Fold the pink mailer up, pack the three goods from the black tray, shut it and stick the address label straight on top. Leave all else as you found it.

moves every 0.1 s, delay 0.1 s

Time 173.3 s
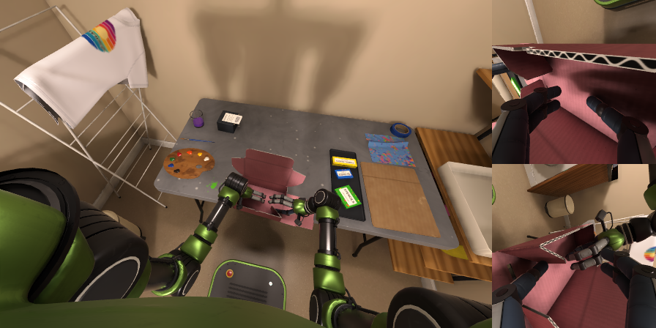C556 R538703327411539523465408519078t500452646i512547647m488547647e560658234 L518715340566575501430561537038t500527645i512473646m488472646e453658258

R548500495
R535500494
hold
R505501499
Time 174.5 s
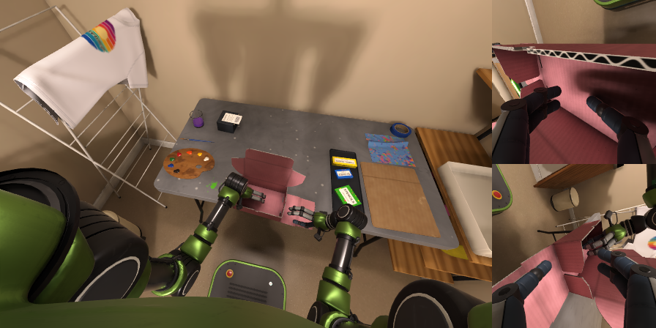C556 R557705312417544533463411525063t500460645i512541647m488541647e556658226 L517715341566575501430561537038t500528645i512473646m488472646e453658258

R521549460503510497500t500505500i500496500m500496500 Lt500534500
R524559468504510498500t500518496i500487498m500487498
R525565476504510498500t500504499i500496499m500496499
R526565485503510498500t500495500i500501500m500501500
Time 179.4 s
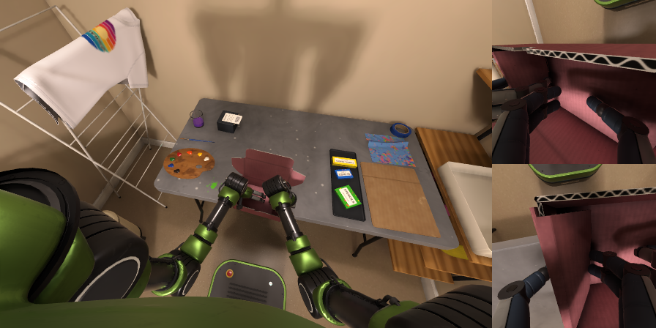C556 R545717334496599516404492527040t500471645i512529646m488527646e555657248 L518715340566575501430561537038t500527645i512473646m488472646e453658258

Rt500506499i500495500m500495500
Rt500507499i500495500m500494500
Rt500508498i500495499m500494499
Rt500509498i500494499m500494499
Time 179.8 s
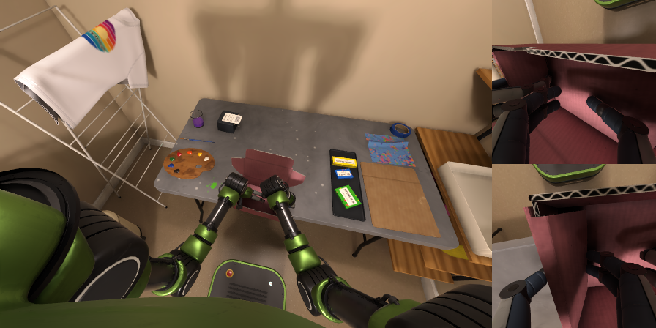C556 R545718334499599515404495528033t500474644i512526646m488523646e554656249 L518715340566575501430561537038t500528645i512473646m488472646e453658258

Rt500510498i500494499m500493499
Rt500511497m500493498
Rt500512497i500495499m500493498
R499500502t500513496i500495499m500493498
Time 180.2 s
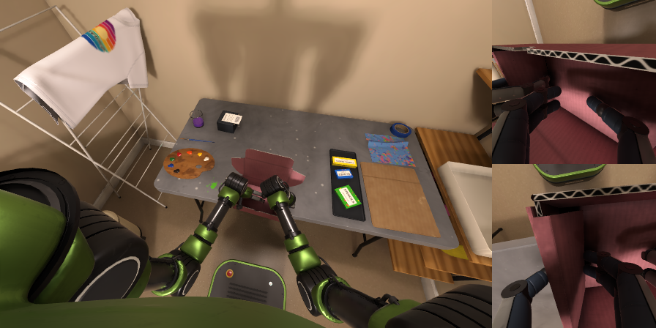C556 R545718334499599515404495528027t500476644i512521646m488520646e554656249 L517715340566576501430561537038t500528645i512473646m488472646e453658258

R500500501t500514496i500495499m500493498
R502499501500500501500t500514496i500494499
R503499500501500502500t500515495i500493498m500492497
R503499500501500503500t500515495i500491497m500489497
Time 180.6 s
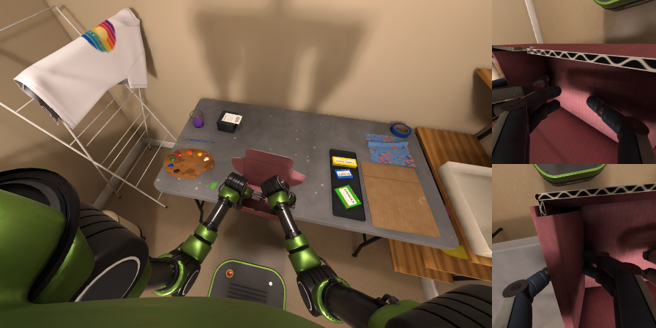C556 R546718333499599515404495527025t500478644i512521646m488519645e554656248 L517715340566575501430561537038t500528645i512473646m488472646e453658258

R503499500501500503500t500515495i500490497m500488497
R503499500t500515495i500489497m500487496
Rt500516494i500488496m500485495
Rt500516494i500486495m500484494
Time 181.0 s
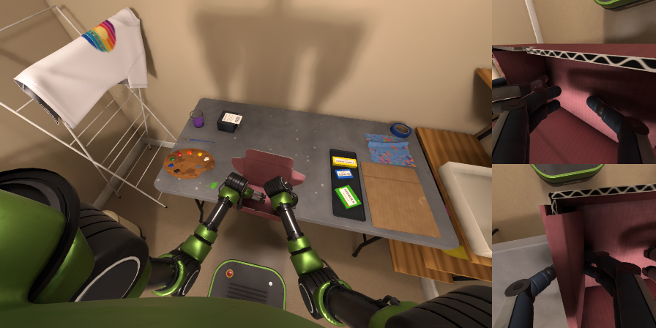C556 R547718333496599516404492527022t500481644i512521646m488519646e555657247 L518715340566575501430561537038t500527645i512473646m488472646e453658258

Rt500516494i500485495m500483494
Rt500517493i500484494m500482493
Rt500518493m500482494
Rt500519492i500485495m500483494
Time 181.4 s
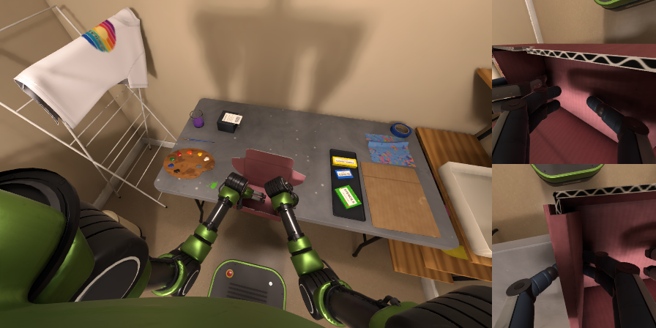C556 R547718333496599516404491527018t500483643i512518645m488517645e556657246 L518715340566575501430561537038t500527645i512473646m488472646e453658258

Rt500519492
Rt500519491m500485494
Rt500519490
Rt500521490i500490496m500486494
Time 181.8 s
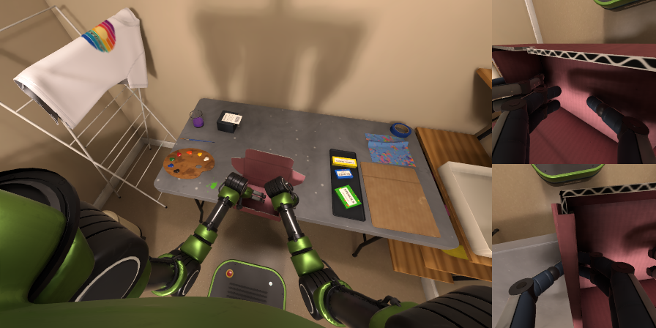C556 R547718333496599516404492528007t500486643i512510644m488510644e555657246 L517715340565576501429561537038t500528645i512473646m488472646e453658258

Rt500517493i500493498m500490496
R494498503499500497500t500506498i500498500m500497499
R490499504498500494500t500499500i500502500m500501500
R489500504498500494500t500498500i500503500m500503500
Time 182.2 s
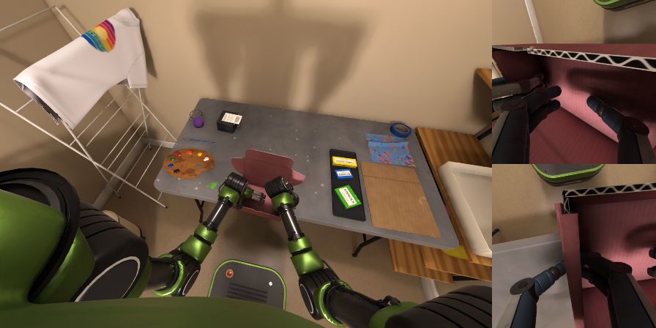C556 R547718333497599516404492528005t500486643i512508644m488508644e555657247 L517715340565576501429560537038t500528645i512473646m488472646e453658258

R491500503499500496500t500499499i500505500m500505500
hold
hold
R498501501t500507497m500501500
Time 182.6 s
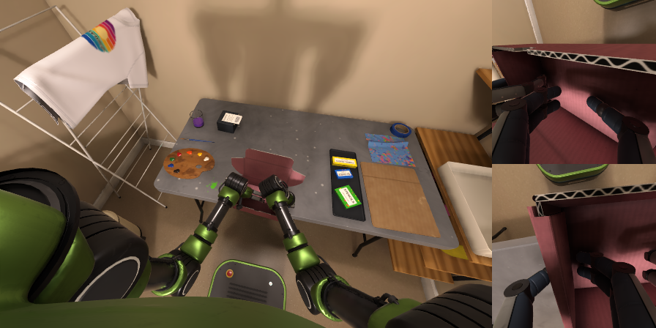C556 R546718334503599514404499528017t500478645i512512643m488512644e554656249 L517715341565576501429561537038t500528645i512473646m488472646e453658258

Rt500508497
Rt500509497
Rt500509497
R498500501500500501500t500498501i500502503m500501503
R498500501500500503500t500497502 Lt500532501
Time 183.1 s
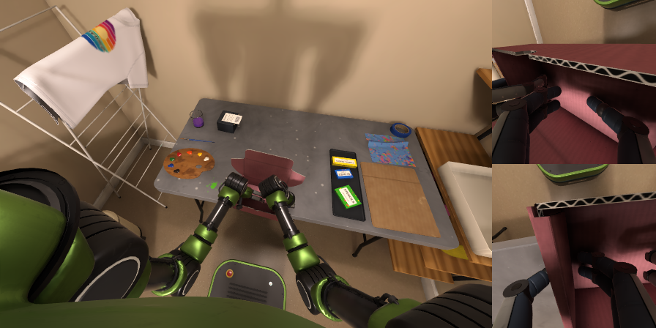C556 R546718334503599514404499528018t500478644i512513644m488513644e554656249 L517715341565576501429561537038t500528645i512473646m488472646e453658258

R499499501501499504500i500500502m500500502
R502500500501499504500i500497501m500496501
R504500499501499503500i500496500m500495500
R505500499501500503500i500495500m500495500
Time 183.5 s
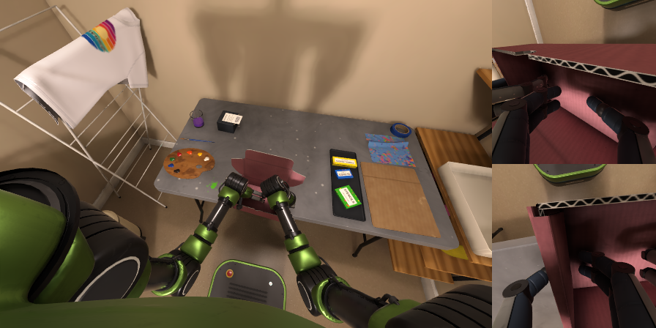C556 R546718333499599515404495527022t500475646i512514646m488513647e555656248 L518715340566575501430561537038t500528645i512473646m488472646e453658258

R504500499i500495500m500494500
R503501500500500502500i500495500m500494500
Ri500495500
R501500501t500501500i500498500m500499500
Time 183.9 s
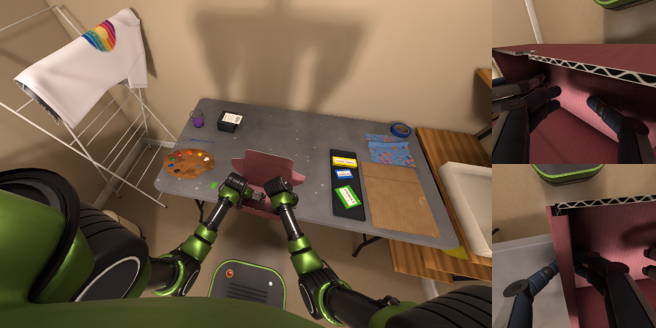C556 R547717333496599516404492527015t500475646i512509647m488507647e555657247 L518715341566575501430561537038t500528645i512473646m488472646e453658258

Rt500509498i500496498m500494497
Rt500520492i500488493m500485492
Rt500529486i500480489m500477487
Rt500526485i500479487m500476485
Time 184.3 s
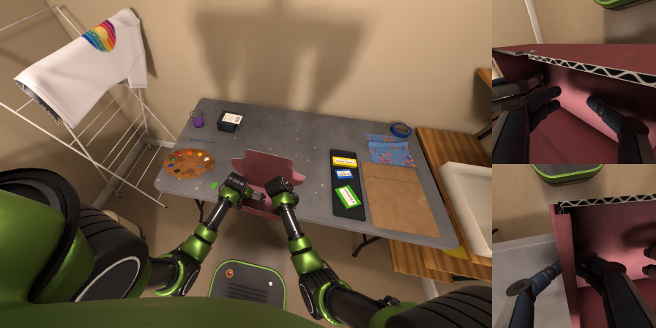C556 R547717333495599516404491527005t500482644i512505645m488505647e556657246 L518715340566575501430561537038t500528645i512473646m488472646e453658258

Rt500526486i500478488m500474485
hold
Rt500525487
R502500508500500499500 L501510506
R505500517 L504508515
R509500531499500498500 L508508530
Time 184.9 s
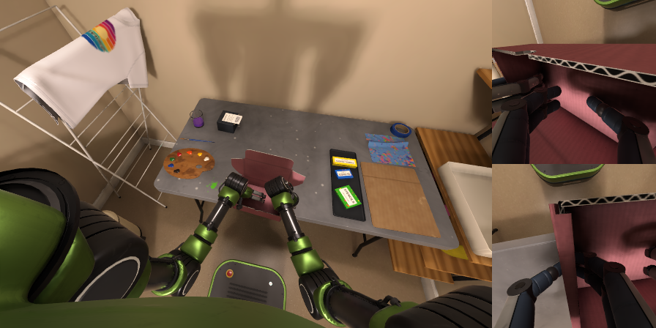C556 R547718333495599516404491527003t500484643i512504645m488504646e556657247 L518715341566576501430561537038t500528645i512473646m488472646e453658258

R513500543499500497500 L512508543
R516500553499500496500 L515509554
R518500559499500496500 L517509559
R519500562499501496500 L518509562
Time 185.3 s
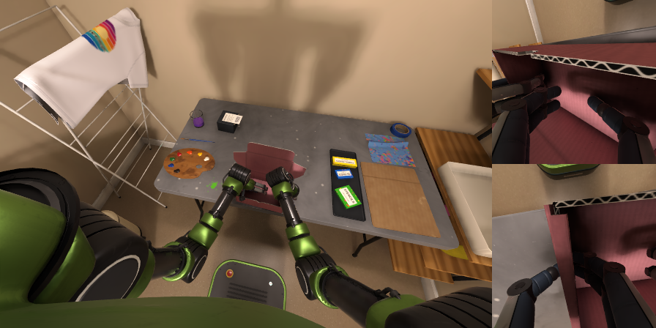C556 R551718346498599515404494527003t500484643i512504645m488504646e554654259 L521715353566575500430561536039t500529645i512473646m488472646e459657269

R519500562499501496500 L518509562
R518500559499500496500 L517509559t500530501
R516500553499500496500 L515509553
R513500541499500497500 L512509541
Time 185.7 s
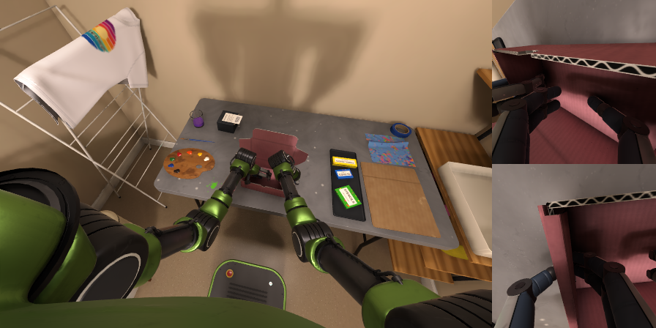C556 R557718366502599514404498527003t500484643i512504645m488504646e552644280 L527715373566575500430561536039t500529645i512473646m488472646e468650289

R510500529 L508509529
R506500516 L504509516
hold
hold
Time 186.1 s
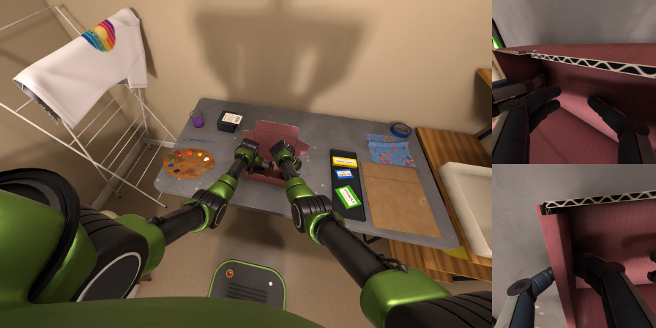C556 R560718378504599513404500527003t500484643i512504645m488504646e551633294 L531715385566575500430561536039t500529645i512473646m488472646e473643301

Lt500529501
hold
hold
R500501500t500515494i500488494m500485492
R500501501t500501500i500499500m500498500
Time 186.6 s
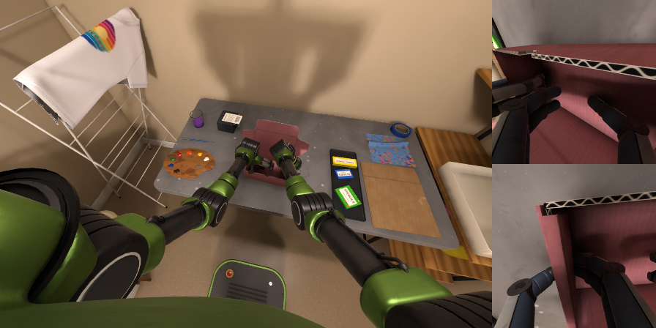C556 R560718378504599514404500527003t500484643i512504645m488504646e551633295 L531715385566576501429561536039t500529645i512473646m488472646e473642302

R500501501500500501500t500499500i500501500m500501500
R501501501501500502500t500498500i500503500m500503500
R501500500501500504500t500497500i500503500m500504500 Lt500528501
R501498500501500504500t500493500i500511500m500510499
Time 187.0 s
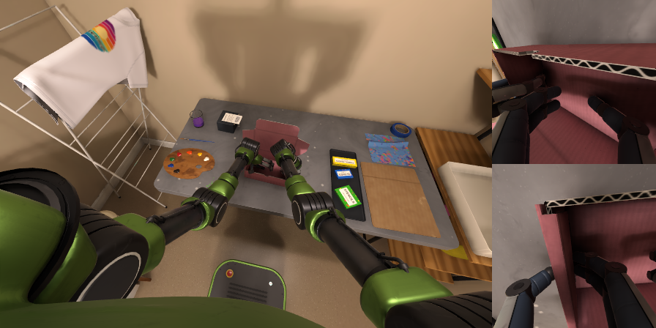C556 R560718379503599514404499527008t500481644i512506645m488506647e551632296 L531715386566576501429561536040t500529645i512473646m488472646e473642302

R501494500501499504500t500488501i500518501m500519500
R500491499501499503500t500491501
R500493499t500497501m500511500
R500496500500500501500t500502500m500504500
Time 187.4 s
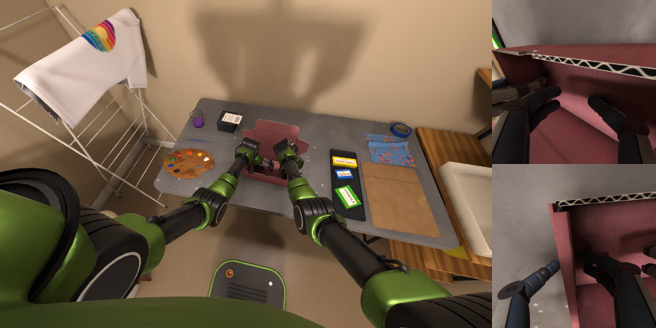C556 R560716379498599515404494526035t500470645i512522646m488523647e553635293 L531715385565576501429561536040t500529645i512473646m488472646e473642302

Rt500503500 Lt500527501
hold
hold
hold
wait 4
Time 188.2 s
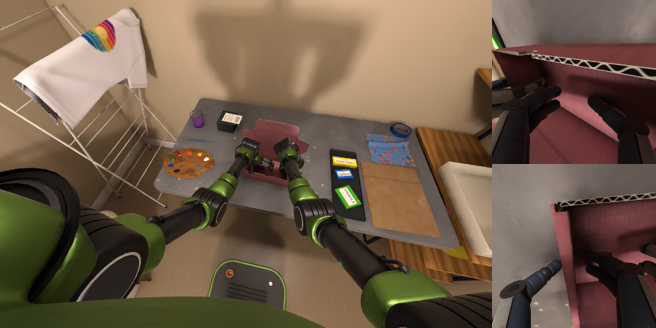C556 R561715379497599515404494526034t500473645i512525646m488525646e553636292 L531715385565576501429561536040t500529645i512473646m488472646e473642302

R499485500502500500500
R499470500505500499500
R499458499507500498500 Lt500527501
R500456499507500498500
R500463499505500498500 Lt500526502
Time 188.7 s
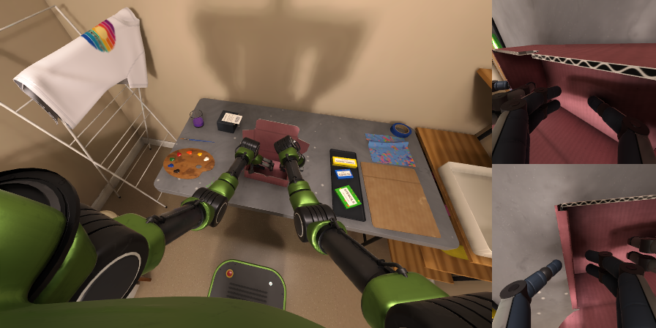C556 R560707379498598520404493526034t500473645i512525646m488525646e553640287 L531715385565576501429561536040t500529645i512473646m488472646e473642302

R500472500504500499500
R500484500
hold
Lt500526501
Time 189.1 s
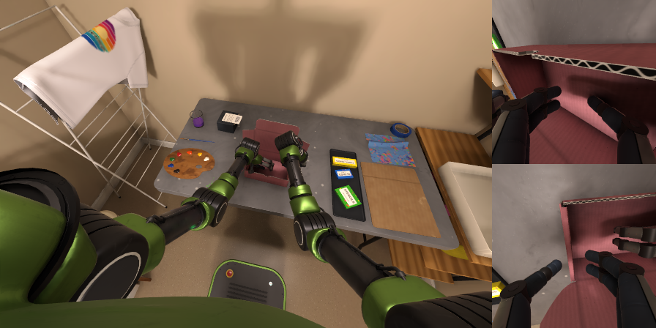C556 R560696379500597525404493525034t500473645i512525646m488525646e553642284 L531715386565576501429561536039t500529646i512473646m488472646e473642302

hold
hold
R506502499501500500500t500507500i500492500m500492500
R511504497502499501500t500511500i500489500m500488500
R511506497t500511500i500489500m500488500
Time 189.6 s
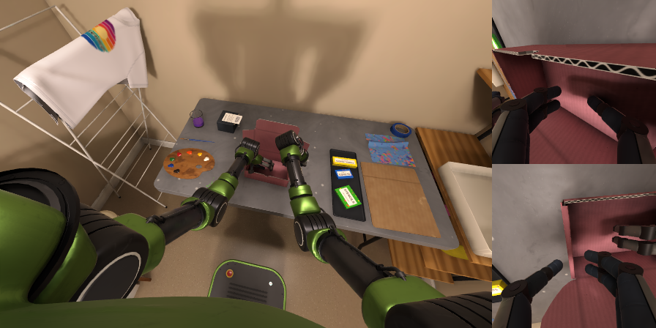C556 R561696378500597526403493525028t500477645i512521646m488521647e554642283 L531715386565576501429561536039t500529646i512473646m488472646e473642302

R506506499t500502499i500498499m500498499
R501506500t500512495i500490496m500490496
R500506501t500501500i500499500m500498500
R500507501t500512496i500490497m500490497
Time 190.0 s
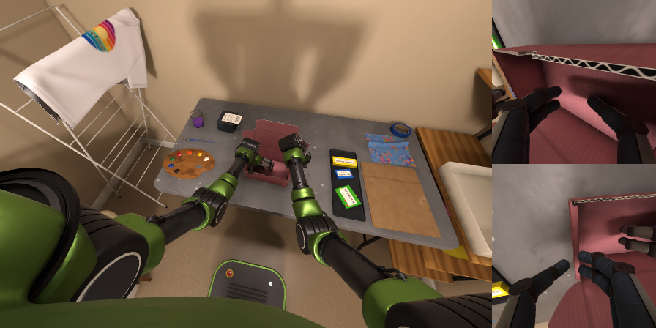C556 R563698378499596527403492524007t500488643i512512645m488511645e555644281 L531715386565576501429561536039t500529646i512473646m488472646e473642302

R500507500t500518491i500485494m500484494
R500508500t500497502i500502501m500502501
R500509500t500503500i500497500m500497500
R499510500t500491506i500507504m500508504
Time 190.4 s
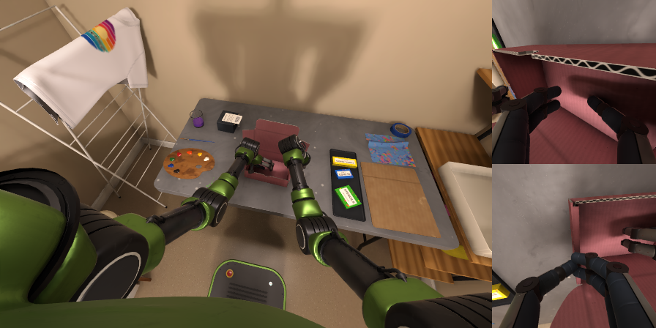C556 R564700378499596527403492524000t500494641i512506644m488505644e555644281 L531715386565576501429561536039t500529646i512473646m488472646e473642302

R499510500i500506503m500506502 Lt500526500
R499511500i500510504
R500512500t500497501i500512506
R500512500i500514507
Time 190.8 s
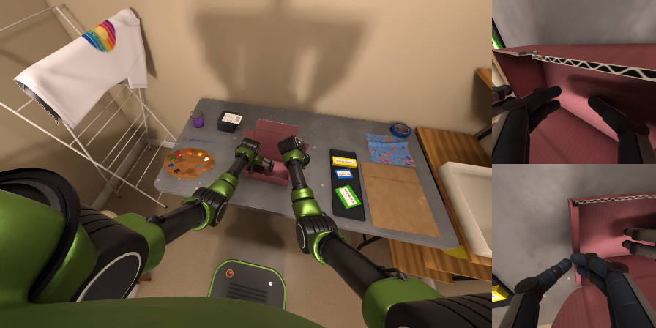C556 R563701379499596527403492524003t500488646i512504642m488511646e555644282 L531715386566575501430561537040t500530645i512473646m488472646e473642303

Ri500516508 Lt500525501
Ri500517509
Ri500519509
Ri500521510
Ri500523510
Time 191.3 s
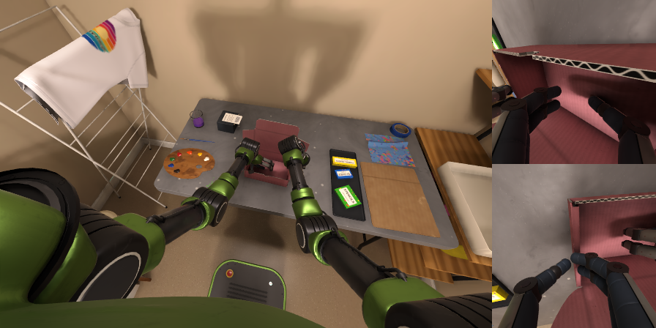C556 R564701379498596527403492524004t500487646i512504642m488512646e555643283 L531715386566575501430561537040t500530645i512473646m488472646e473642303

Ri500524510 Lt500524501
R500513500i500526510
R500515500i500527510 Lt500523502
R499516500i500528510
Ri500530510
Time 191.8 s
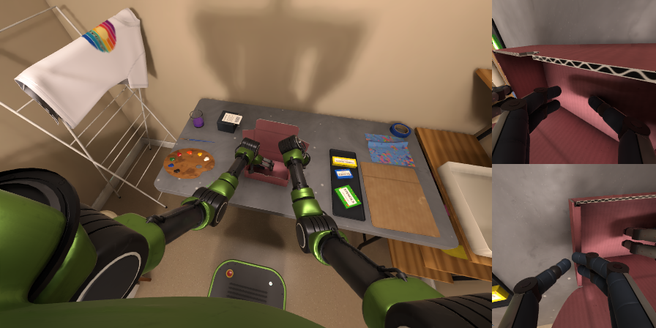C556 R564701379498596527403492524005t500487646i512506643m488512646e555643283 L531715386566575501430561537040t500530645i512473646m488472646e473642303

hold
Ri500531510
Ri500532510 Lt500522501
hold
Ri500533510 Lt500521501
Ri500534510
Ri500535510
R499518500i500535509
R498519500i500536509 Lt500520502
Ri500536509
Ri500537509
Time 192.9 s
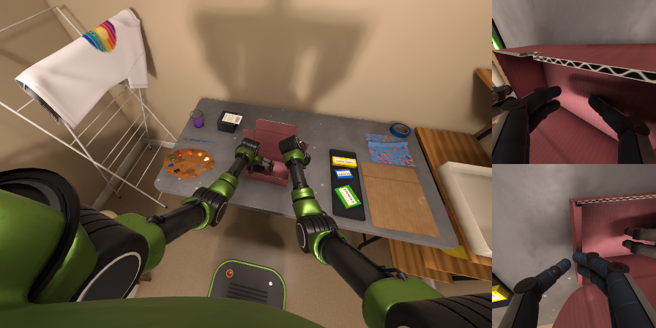C556 R564701379498596527403491524005t500487646i512507644m488512646e555644283 L531714387566575501430561537041t500530646i512473646m488472646e473642304

R498519501
Ri500538509 Lt500519501
Ri500539509
hold
Ri500539509
Ri500540509 Lt500519501
R498520500
R498521500i500541509 Lt500518501
R498522501i500541508
hold
Ri500541509
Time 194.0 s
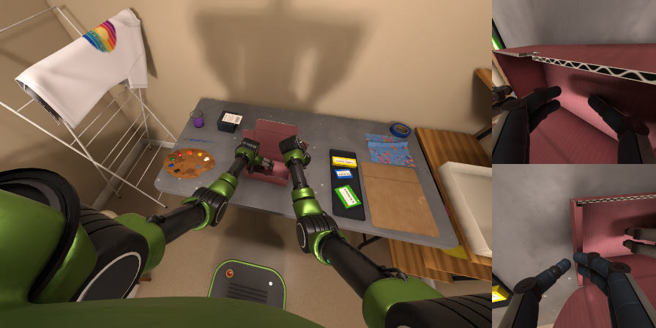C556 R564701379498596527403491524006t500487646i512507643m488512646e555644283 L531715387566575502430561537040t500530646i512473646m488472646e473642304

R497521500i500541509
hold
Lt500517501
hold
Ri500540510
R497519500
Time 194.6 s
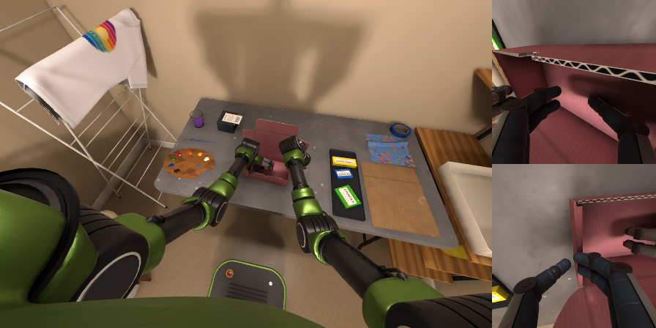C556 R564701379498596527403491524006t500487646i512508642m488512646e555643283 L531715387566575501430561537040t500529645i512473646m488472646e473642304

R497508500m500500501
R497497500 Lt500517502
R497488500i500539510
R495482501
R496486500i500518503
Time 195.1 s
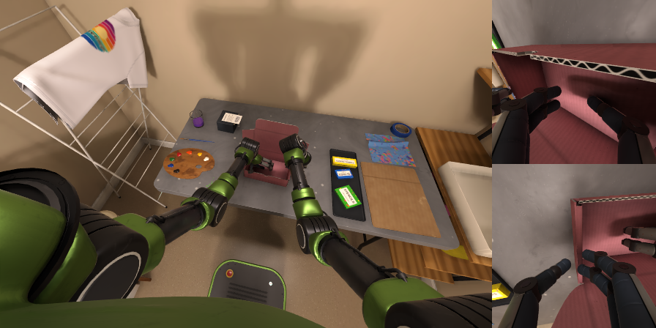C556 R564699378498596527403492524013t500487646i512521649m488512647e555644282 L530715386565576501429560537039t500528645i512473646m488472646e472642302

R499490500i500480497
Ri500471495 Lt500520502
Ri500476495
Ri500487496
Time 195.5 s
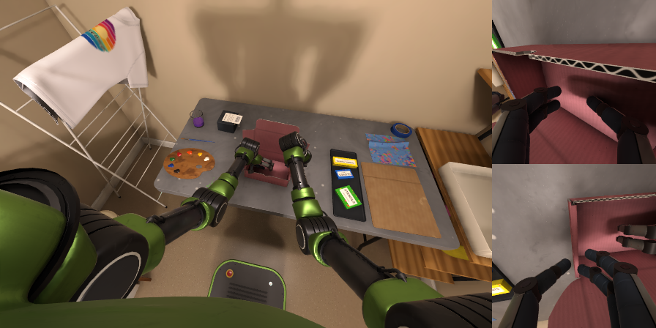C556 R563696377499596527403492524012t500487646i512521650m488512647e555644281 L531715386565576501429561537038t500528645i512473646m488472646e473642302

Lt500520502
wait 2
R501500500
Lt500520502
Lt500521502
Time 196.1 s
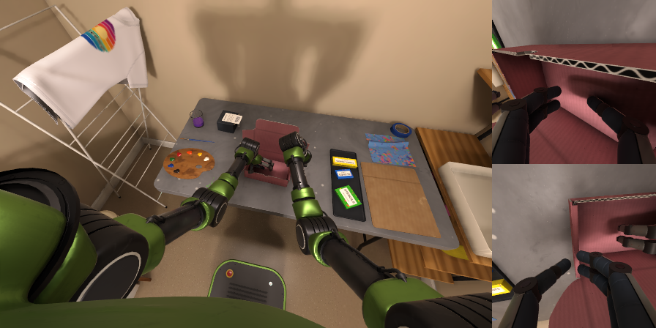C556 R564696377499596527403492524008t500487646i512512647m488512647e555644281 L531715386565576501429561537039t500528645i512473646m488472646e473642302

hold
hold
R499507500
R497512501
R497514501 Lt500521503
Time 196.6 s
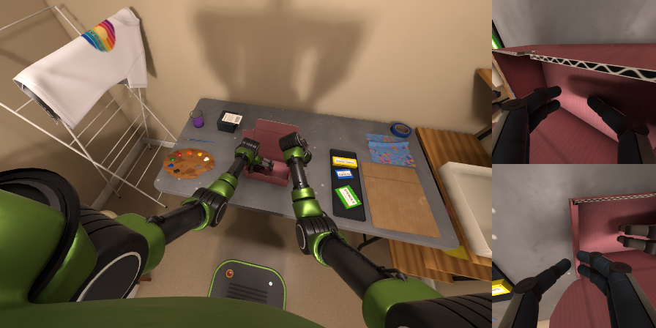C556 R564696378499596527403492524008t500487646i512512647m488512647e555644281 L531715386565576501429561537039t500528645i512473646m488472646e473642302

R498511501
R500510501
R500509500
R500510500 Lt500521502
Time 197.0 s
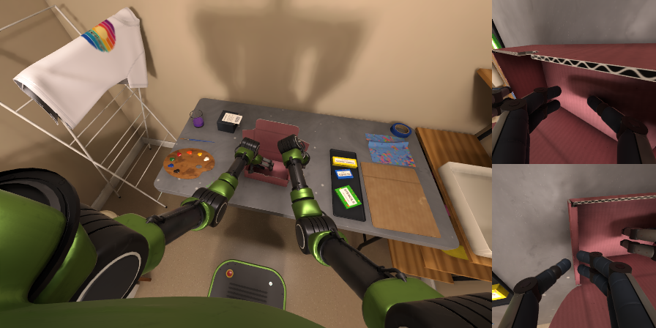C556 R563700378499596527403492524008t500487646i512512647m488512647e555644281 L531715386565576501429560537039t500528646i512473646m488472646e473642302

R500510500
R500510500
R501511499 Lt500522501
Rm500500499
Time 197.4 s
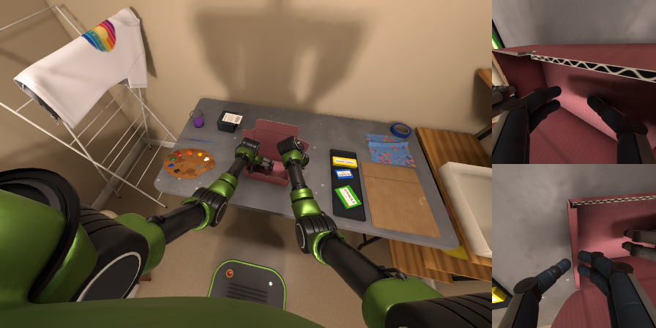C556 R563703378499596527403492524009t500487646i512515647m488512647e555643282 L531715386565576501429561537039t500528646i512473646m488472646e473642302

Ri500497500
Ri500496499
Ri500495499
Rm500497500
Ri500494499
R502498499t500494500i500501499m500504500
R502491499i500502498m500505499
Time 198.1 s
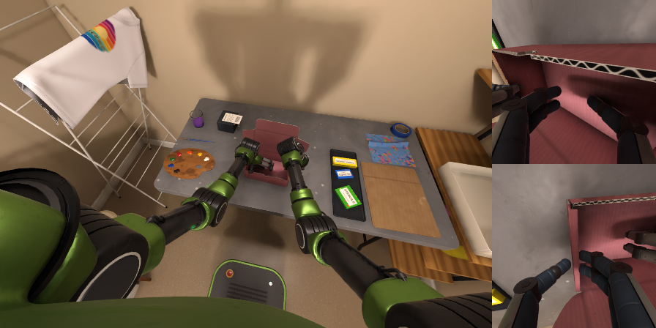C556 R563704378499596527403492524010t500487646i512514648m488514647e555644282 L531715386565576501429561537039t500528646i512473646m488472646e473642302

R502483499i500503498m500506499
R501476500i500502498m500503500 Lt500523501
R500479500t500499500
R500487500i500501501
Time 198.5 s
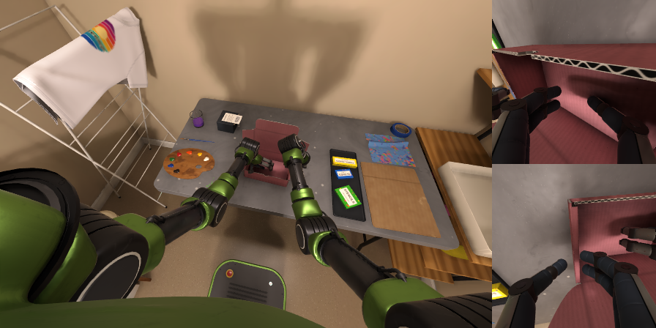C556 R563698378499596527403492524020t500481646i512518646m488519646e555644281 L531715386565576501429560537039t500529645i512473646m488472646e473642302

Rm500499500
hold
Lt500522502
hold
Rt500505500i500496500m500496500
R500506500t500506500i500495500m500495500
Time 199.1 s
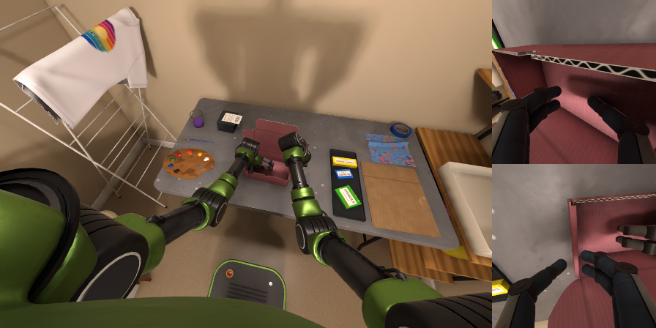C556 R563696378499596527403492524021t500481646i512518647m488519647e555644281 L531715386565576501429561537039t500529645i512473646m488472646e473642302

R501511500i500495500m500495500
R501513500t500504498i500497499m500497499
R501511500t500512495i500491497m500491497
R500510500t500504499i500497499m500498499
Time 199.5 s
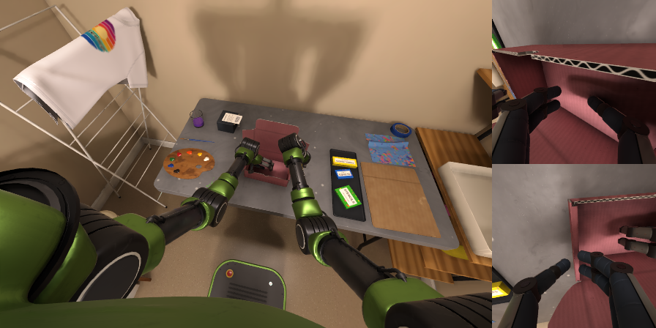C556 R563698378499596527403492524010t500487645i512513647m488514646e555644281 L531715386565576501429561537039t500529645i512473646m488472646e473642302

R500510500t500507497i500494498m500494498
R500510500t500494503i500503502m500503502
R500512500i500504503
R501513500i500506504m500503502
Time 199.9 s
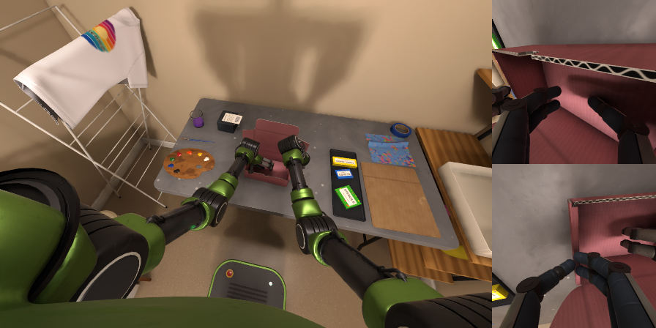C556 R563700378499596527403492524000t500493643i512508644m488509645e555644282 L531715386565576501429561537040t500529645i512473646m488472646e473642302

R501515499i500507505
Ri500509505
Ri500510506 Lt500521502
Ri500511507
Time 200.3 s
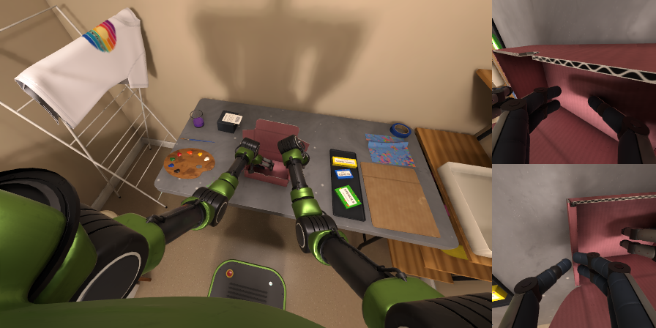C556 R563701379498596528403491524005t500487646i512507643m488512647e555643283 L531715386566575501430561537040t500530646i512473646m488472646e473642303

Ri500512508
Ri500514509
Ri500515509
R502515499i500516509 Lt500520502
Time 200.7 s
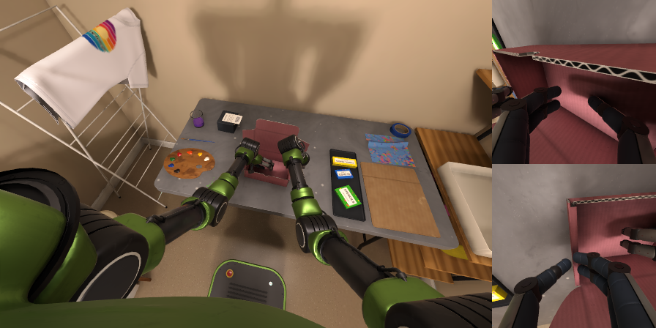C556 R563701379498596527403491524005t500487646i512507643m488512647e555643283 L531715386566575501430561537040t500530646i512473646m488472646e473642303

R502517499i500517509
Ri500518509
Ri500519509
Ri500520510
Ri500521510 Lt500519501
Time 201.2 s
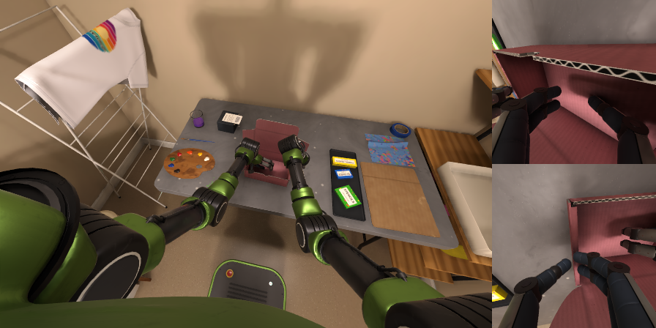C556 R563701379498596527403491524005t500487646i512508644m488512647e555643283 L531714387566575502430561537040t500530646i512473646m488472646e473642303

hold
Ri500522509
Ri500523509 Lt500518501
Ri500524509
Ri500525509
R501520500i500526508 Lt500518501
R501522500
Ri500527508 Lt500517501
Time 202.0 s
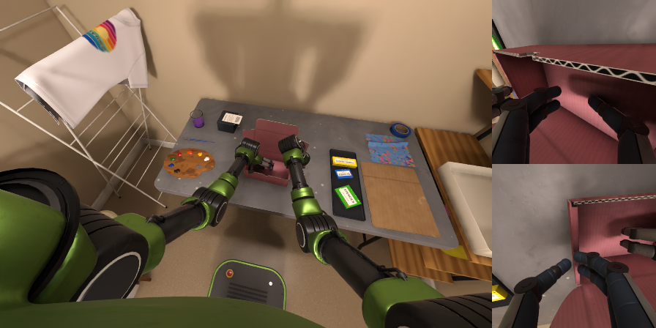C556 R563700379498596527403491524006t500487646i512508645m488512647e555643283 L531714387566575502430561537040t500530646i512473646m488472646e473642304

hold
Ri500528509
hold
Lt500516502
Ri500528509
Ri500529509
hold
R501515499 Lt500515502
R501505499i500529509
R501495499
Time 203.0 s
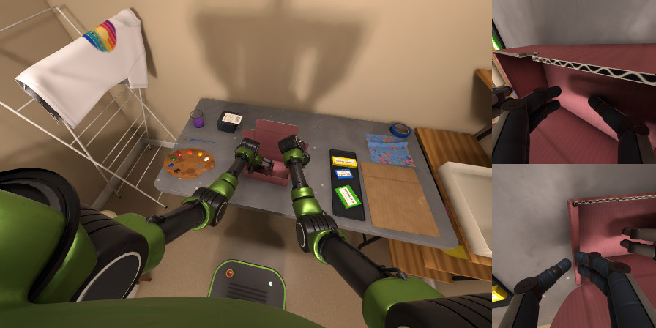C556 R563701379498596527403491524006t500487646i512509644m488512647e555643284 L531715387566575502430561537040t500530646i512473646m488472646e473642304

R499487500
R499483501i500502500
R499486500i500482495 Lt500518502
Ri500479494 Lt500519502
